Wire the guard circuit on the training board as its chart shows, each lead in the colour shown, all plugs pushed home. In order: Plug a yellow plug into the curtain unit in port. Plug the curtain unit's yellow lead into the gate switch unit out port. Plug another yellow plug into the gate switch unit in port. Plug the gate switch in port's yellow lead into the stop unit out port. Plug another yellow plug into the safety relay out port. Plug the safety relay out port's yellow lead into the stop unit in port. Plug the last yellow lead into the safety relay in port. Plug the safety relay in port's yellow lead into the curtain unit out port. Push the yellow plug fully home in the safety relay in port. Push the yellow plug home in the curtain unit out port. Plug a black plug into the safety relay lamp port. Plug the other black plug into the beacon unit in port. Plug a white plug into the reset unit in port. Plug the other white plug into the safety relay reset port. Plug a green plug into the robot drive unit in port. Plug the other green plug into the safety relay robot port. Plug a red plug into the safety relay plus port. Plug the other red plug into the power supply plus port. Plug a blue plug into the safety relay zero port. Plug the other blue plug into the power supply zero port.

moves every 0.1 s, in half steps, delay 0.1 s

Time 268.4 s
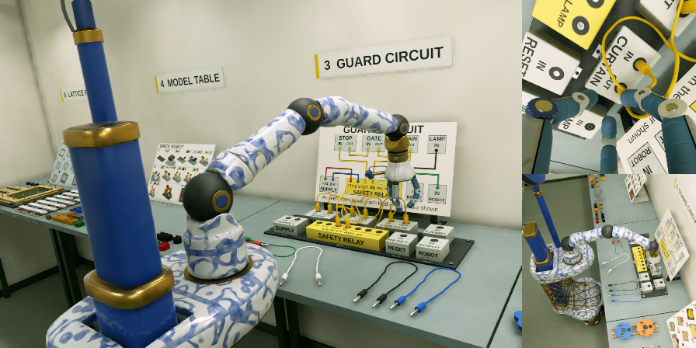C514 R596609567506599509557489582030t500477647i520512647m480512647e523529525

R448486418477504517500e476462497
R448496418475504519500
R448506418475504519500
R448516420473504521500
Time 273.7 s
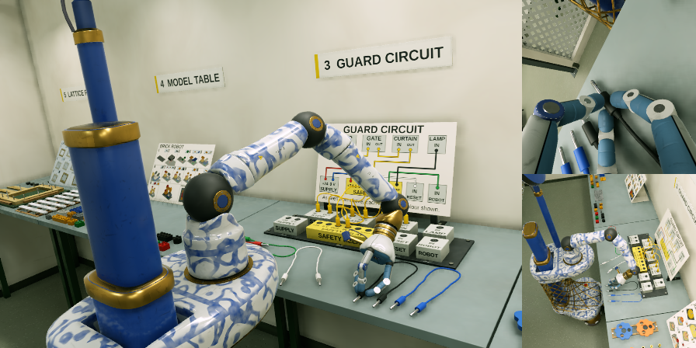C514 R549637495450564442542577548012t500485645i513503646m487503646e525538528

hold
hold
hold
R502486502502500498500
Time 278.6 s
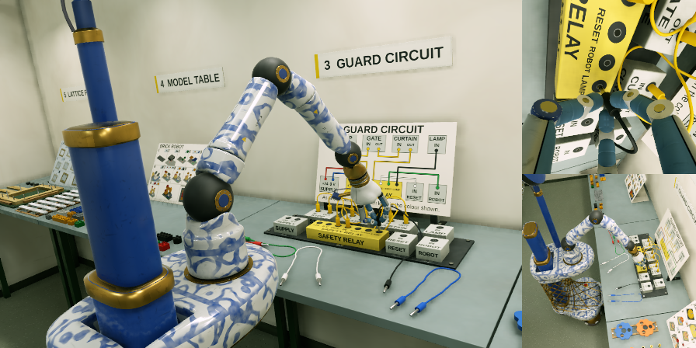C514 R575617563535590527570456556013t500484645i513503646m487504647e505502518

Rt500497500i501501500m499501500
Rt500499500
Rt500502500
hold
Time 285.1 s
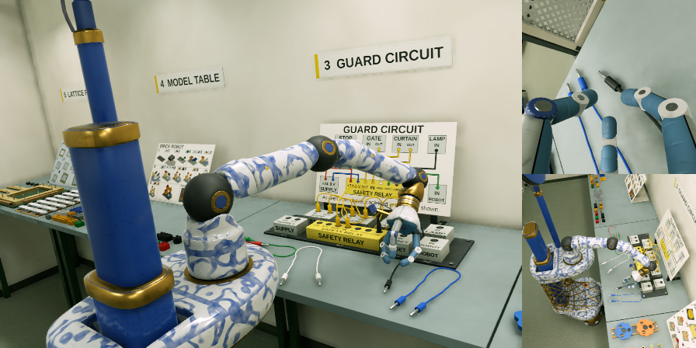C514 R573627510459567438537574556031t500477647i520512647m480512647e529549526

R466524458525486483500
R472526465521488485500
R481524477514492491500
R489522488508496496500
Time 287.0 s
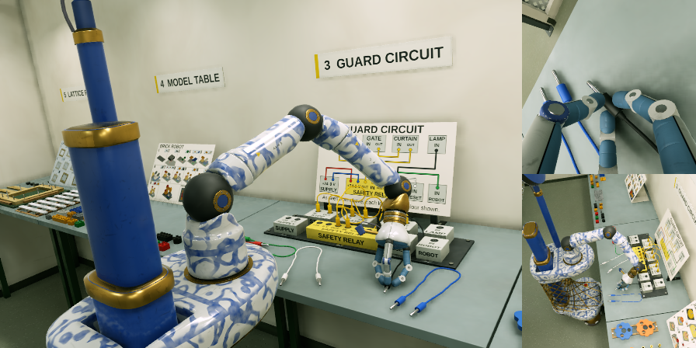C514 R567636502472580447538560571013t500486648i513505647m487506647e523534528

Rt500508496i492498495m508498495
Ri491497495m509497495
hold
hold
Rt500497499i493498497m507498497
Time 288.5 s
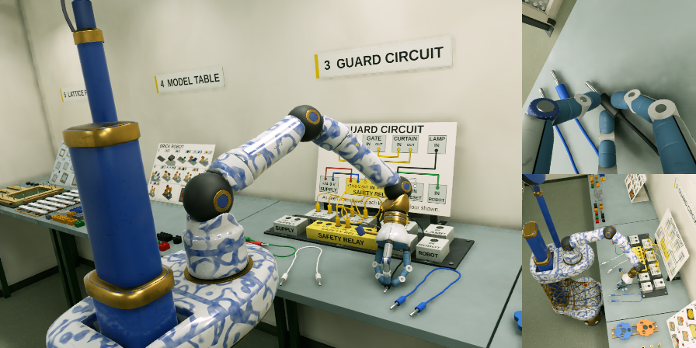C514 R566637502472580447538560570015t500481645i513504646m487504645e523534528

R515450515514502493500
R523438523519504489500
R530422531523506487500
R536412534525508485500
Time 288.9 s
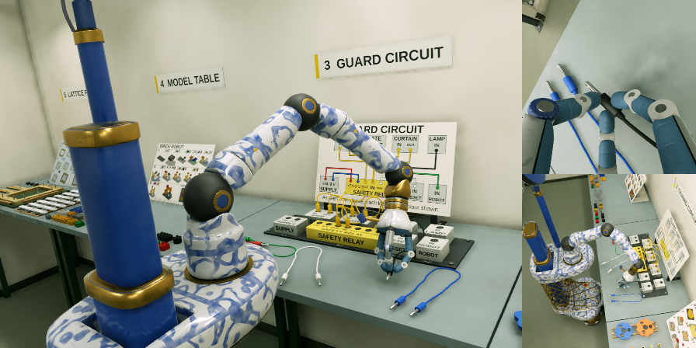C514 R571625507477587457543549576015t500481645i513504646m487504645e520521522

R538408538527508485500
R538406540529506485500
R538406540529506483500
R540406540527506481500
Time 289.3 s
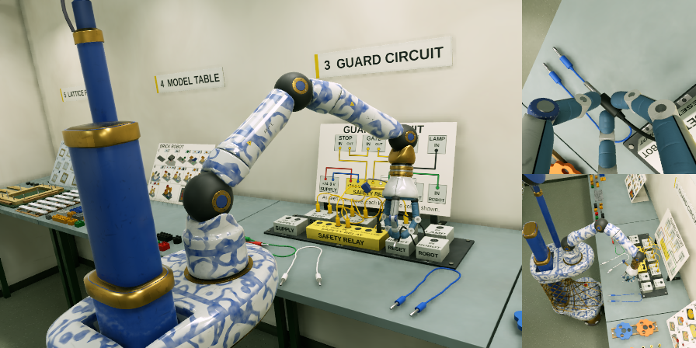C514 R578607515485596475551529581015t500481645i513504646m487504645e517511516

R542410542527506481500
R544418544529508483500
R551432552529508483500
R559446561527506481500
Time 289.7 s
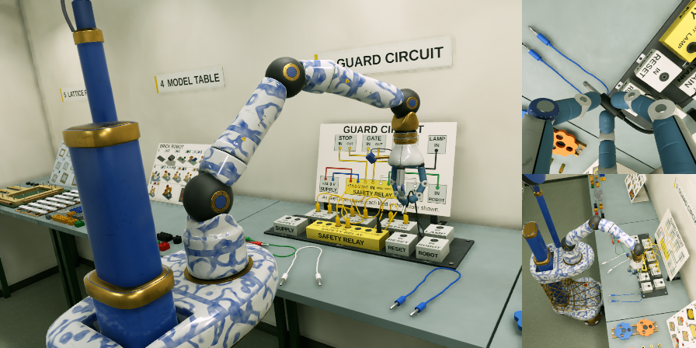C514 R589586526499600499558501581015t500481645i513504646m487504645e513502508

R567460569527506479500
R570472573527506479500e520524507
R572478575527506479500e525530511
R574482577527506479500
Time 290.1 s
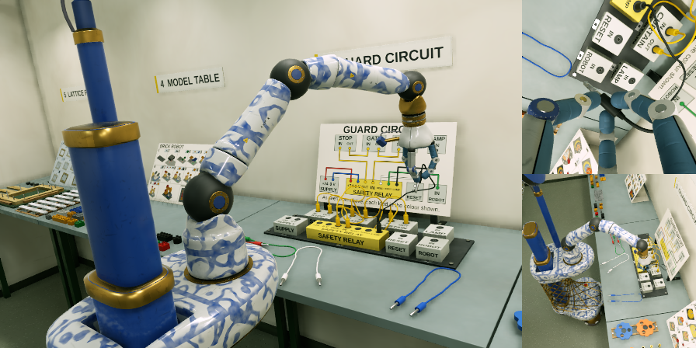C514 R601577539512598516560480577015t500481645i513504646m487504645e516505508

R572486575525508479500
R567494569523506481500
R555516557519504483500
R542542542512504489500
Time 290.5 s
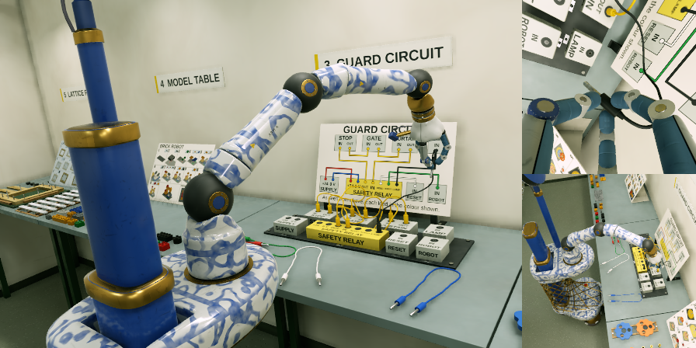C514 R617574556527591531559459569015t500481645i513504646m487504645e523514510

R525570527
R513592515498502500500
R504600506
R500596500
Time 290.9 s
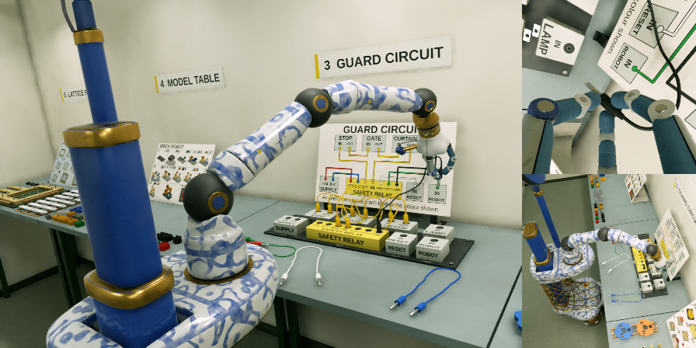C514 R623590563531589534559454566015t500481645i513504646m487504645e529526514

R496582494506500494500
R494566490515500487500
R489550488521500483500
R487538487523500479500
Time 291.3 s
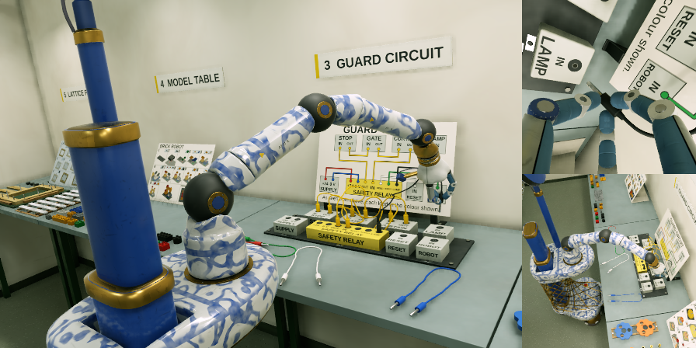C514 R623606562536584541556446563014t500481645i512504646m487504645e530524509

R490520490515500485500
hold
hold
hold
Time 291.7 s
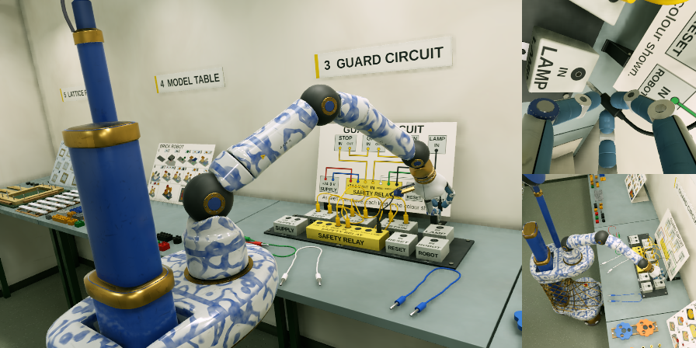C514 R622610561543577548551436557014t500481645i512504646m487504645e531521503

R496514496
R494526492
R496522494
R500514496
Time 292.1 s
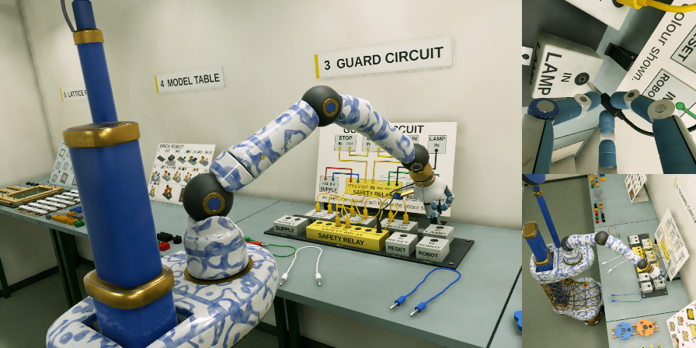C514 R621613560543577548551436557014t500481645i512504646m487504645e532522502

R498510500
R498508500
R498506498
R496506494
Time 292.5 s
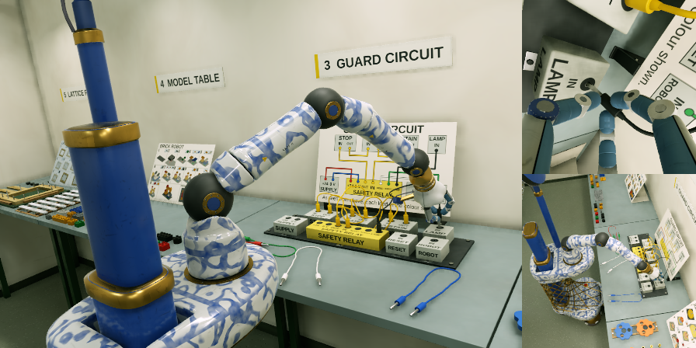C514 R621615560543577548551436557014t500481645i512504646m488505645e533523501

R496508494
R496506494
R496504496
hold
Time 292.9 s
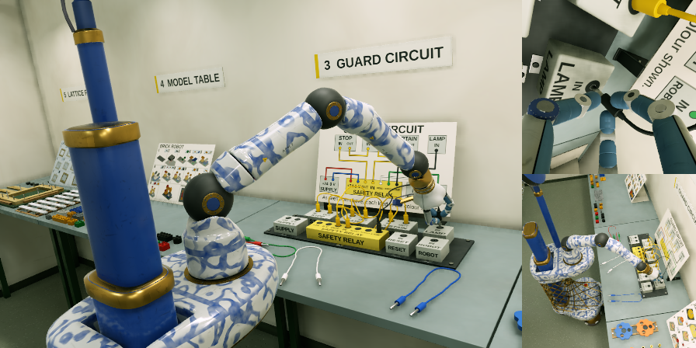C514 R620617558543577548551436557014t500481645i512504646m488505645e533523500

hold
hold
Rt500501501i496500499m503499499
R500500500t500499500i499500500m501500500
Rt500500499i501500500m499500500
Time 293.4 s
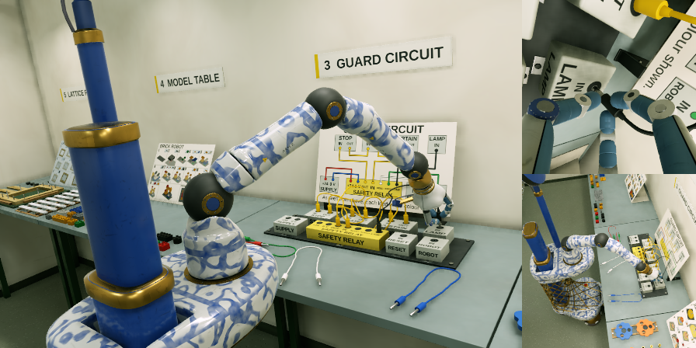C514 R620617558543577548551436557014t500481645i512504646m488505645e533523500

Rt500501500m500500499
Rt500503500i499500500
R500498500m501500500
R502494500494500504500e489500531
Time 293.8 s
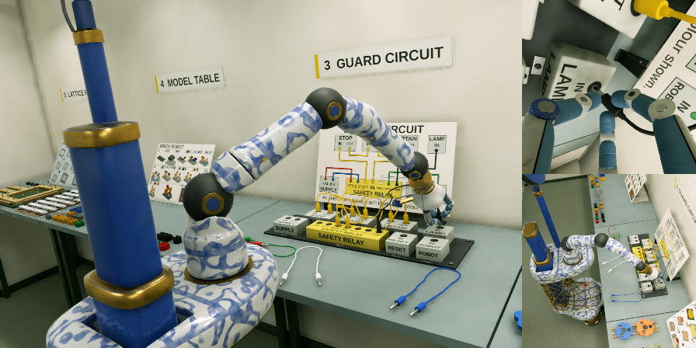C514 R620617558543577548551436557015t500482645i514504646m487505645e533523500

R504484502485500515500i499500499e477506565
R504476506479500521500i499500499e478520573
R504478506475500521500e489536559
R506480506473500521500m502500499e502554544
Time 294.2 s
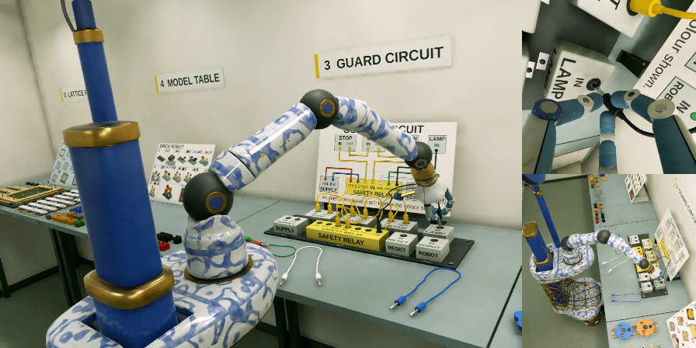C514 R620615559535584541556447563014t500484645i513504646m486506646e530525510

R506484506473500523500
R504492506481500517500m502499499
R500498502490500508500
Ri498501499
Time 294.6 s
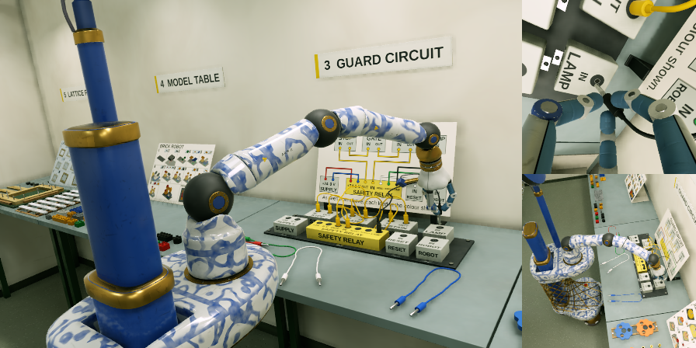C514 R621612559521595524563468571014t500484645i513504646m487506646e532538516

hold
hold
hold
hold
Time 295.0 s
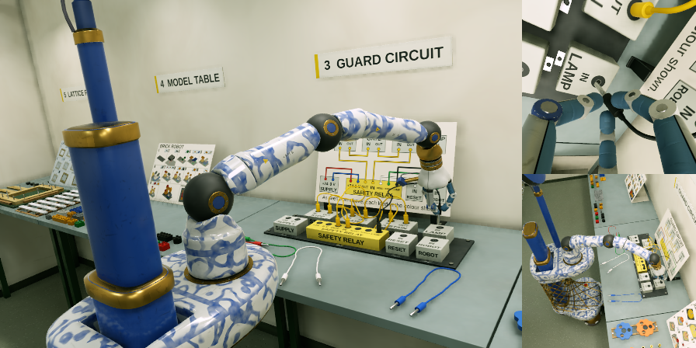C514 R621612559520595523563469571013t500484645i513504645m487505645e533539516

R498500494500502498500t500502501i501504501m499503501
R498500492
R498498494t500503501
Rt500504501
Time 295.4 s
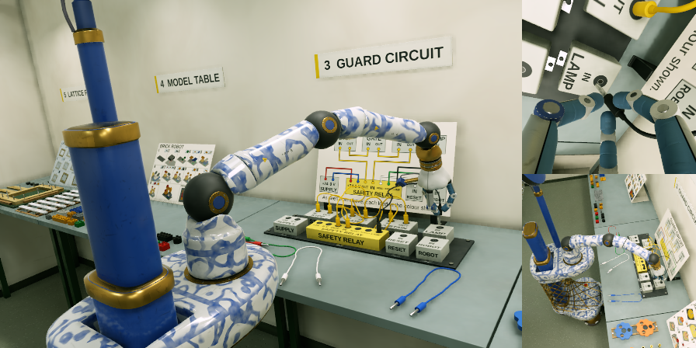C514 R620612558521595523564469571015t500485646i514507646m486507646e532537517

Rt500502499i496498498m504498498
R500502500t500510494i486492492m515491492
R500506500t500501500i497498501m503498501
R500510500m496503502
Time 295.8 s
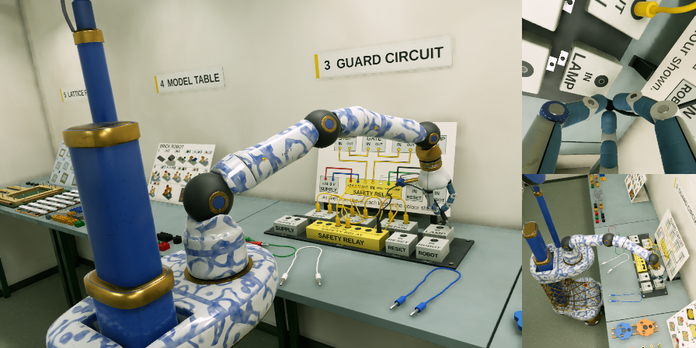C514 R620612558521595523563469571002t500492643i509504644m492504644e532537517

R500518500t500500501i496500499m502499499
R502526498t500504498i492497496m503497498
R502522500t500505498m506496498
R498518500t500504498i495497497m505497498
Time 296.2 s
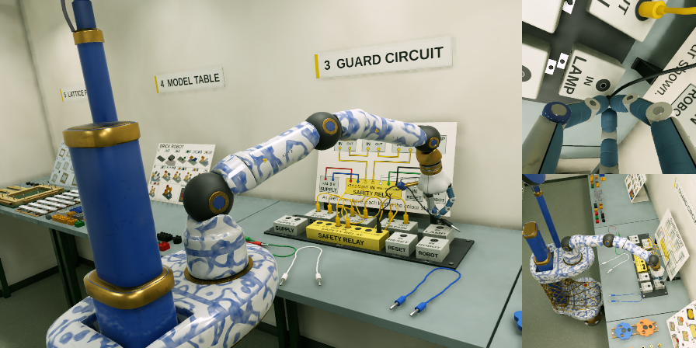C514 R621615558521595523564469571001t500492645i507504644m493504644e533539517

R498520500t500498501i503501502m496502502
R500520500t500503499i496498499m503498499
R500512500t500497501i502501502m498501502
Rt500501500i499499500m501499500
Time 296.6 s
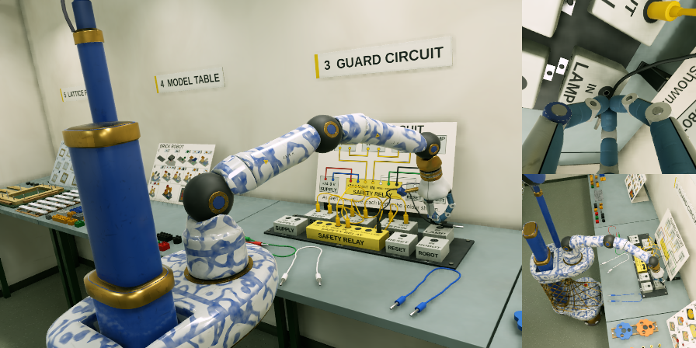C514 R620620558521595523564469571002t500492645i508504645m492505645e533541517

Rt500498501i502501501m498501501
Rm499501501
hold
hold
hold
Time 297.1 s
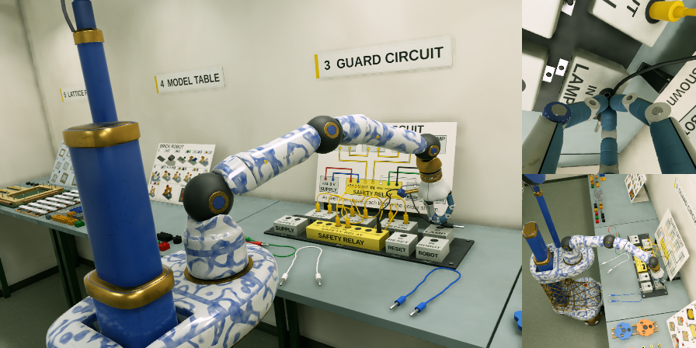C514 R620620558521595523564469571005t500490646i509505646m491505646e533541517

hold
hold
hold
hold
hold
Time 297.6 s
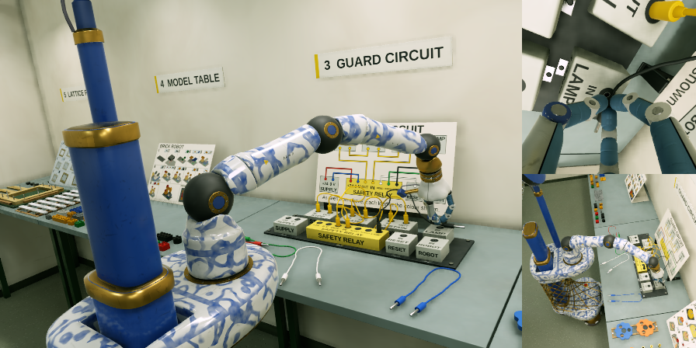C514 R620620558521595523564469571005t500490646i509505646m491505646e533541517

hold
R496478496t500497500i502502500m498501500
R492454492t500491500i507504500m493504500
R486440491t500488500i510506500m490506500
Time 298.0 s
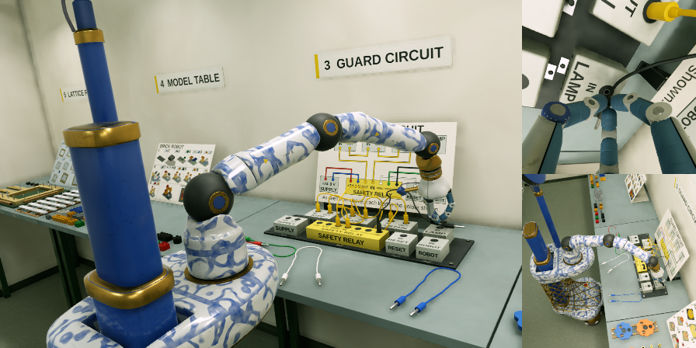C514 R620617558521595523563469571008t500488646i510506646m490506646e533539517

R484436491m491505500
R482430491
R482430491
R488456495
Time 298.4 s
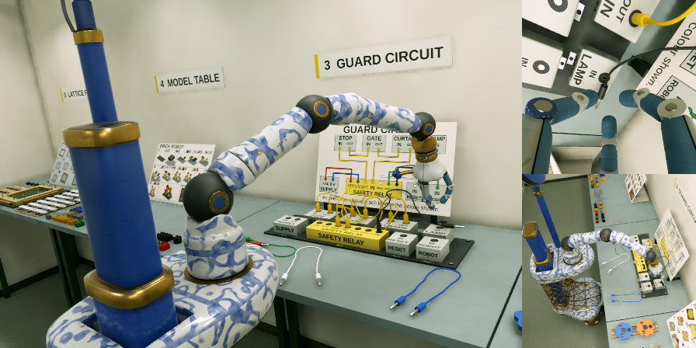C514 R616601555522595523563468571029t500477646i519511646m481511646e527524516

hold
R500500500
hold
hold
B500493501
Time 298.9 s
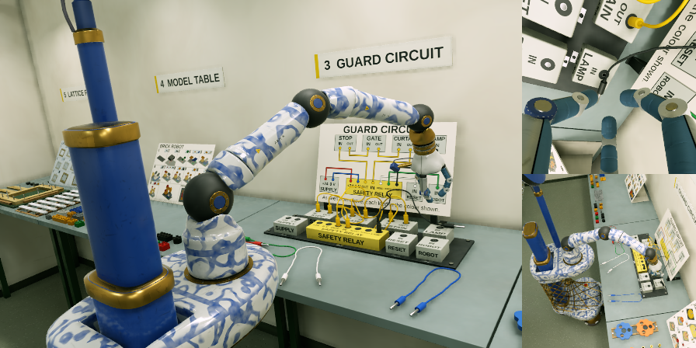C514 R615599555521595523563469571030t500477646i519511646m480512646e526523515

B500480502
B500468503
R502500498 B500460503
B500457503
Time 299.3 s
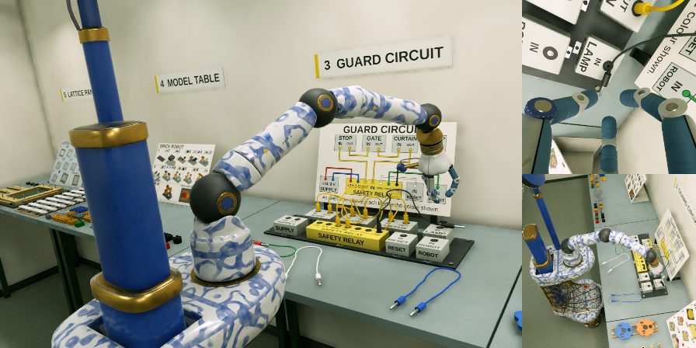C514 R621599551521595523563469571030t500477646i519511646m480512646e532523511

B500458503
B500465503
B500476502
B500489501
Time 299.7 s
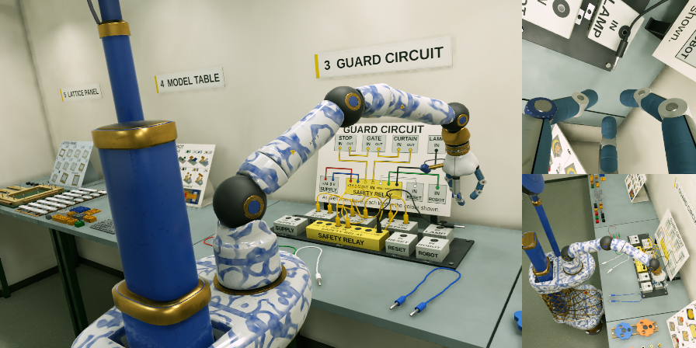C514 R634599541521595523563469572030t500477646i519511646m480512646e545523501

hold
hold
hold
hold
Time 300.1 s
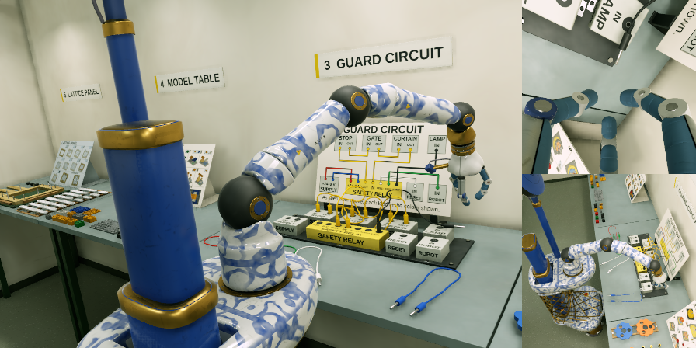C514 R635599540521595523562469572030t500477646i519511646m480512646e547523499

hold
R496500502490488500500
R492500506482476503500
R492500510478472503500
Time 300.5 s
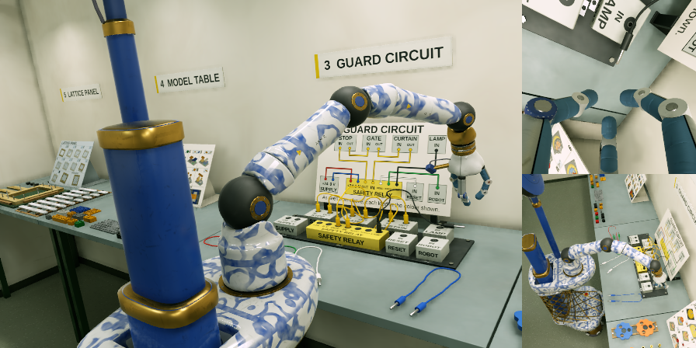C514 R635599540520596521560471575030t500477646i519511646m480512646e548524500

R492502508478472501500
R490502506478472499500
R490500506478472497500
R490500508478470497500
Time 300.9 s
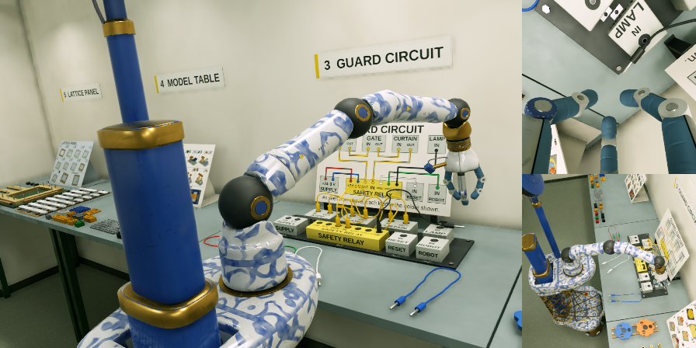C514 R633599542516598507540487591030t500477646i519511646m480512646e549532504

R488502509478470495500
R490502506478470493500
R490500506478470493500
R490502508480470495500
